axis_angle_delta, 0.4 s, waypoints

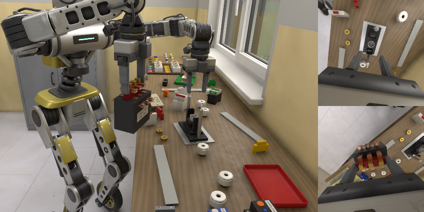R 542 -160 287, 0 0 -100, -31 95 0, 80. L 538 176 190, 0 0 -100, 61 79 0, 50. Base. Camera 1008 -617 502, -58 71 -39, 76 64 3

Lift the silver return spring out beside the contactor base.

right position: 0.0 -0.1 0.2; rotation: 0.18 -0.47 0.86 0.3; gripper: 7.0
left position: -0.1 0.0 -1.1
base: 0.0 0.0 -0.1
